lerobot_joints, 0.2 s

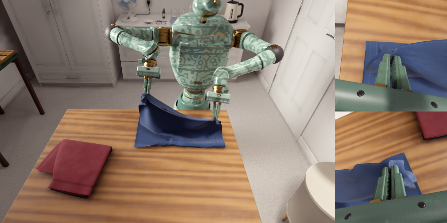R joints 131 62 -113 123 -140 83 -130, 559 -292 262, 66 -8 -74, -13 -99 -1, 4. L joints 110 23 -108 102 78 -75 105, 600 52 150, 60 -11 -80, -14 -99 3, 6. Torso joints 257. Base. Camera 1426 -153 866, -77 -3 -64, -4 100 0
{"right_j1.pos": 131.3, "right_j2.pos": 61.7, "right_j3.pos": -113.4, "right_j4.pos": 122.8, "right_j5.pos": -140.2, "right_j6.pos": 83.1, "right_j7.pos": -129.8, "right_grip.pos": 3, "left_j1.pos": 109.7, "left_j2.pos": 23.0, "left_j3.pos": -107.8, "left_j4.pos": 101.8, "left_j5.pos": 77.6, "left_j6.pos": -75.0, "left_j7.pos": 104.9, "left_grip.pos": 5, "t1.pos": 257.1, "forward.pos": 0.0, "left.pos": 0.0, "turn_left.pos": 0.0}

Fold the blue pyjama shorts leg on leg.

{"right_j1.pos": 131.5, "right_j2.pos": 61.7, "right_j3.pos": -113.3, "right_j4.pos": 122.9, "right_j5.pos": -140.2, "right_j6.pos": 83.3, "right_j7.pos": -129.9, "right_grip.pos": 4, "left_j1.pos": 109.8, "left_j2.pos": 23.2, "left_j3.pos": -107.8, "left_j4.pos": 102.1, "left_j5.pos": 77.6, "left_j6.pos": -75.1, "left_j7.pos": 105.0, "left_grip.pos": 6, "t1.pos": 257.1, "forward.pos": 0.3, "left.pos": -0.3, "turn_left.pos": 0.0}
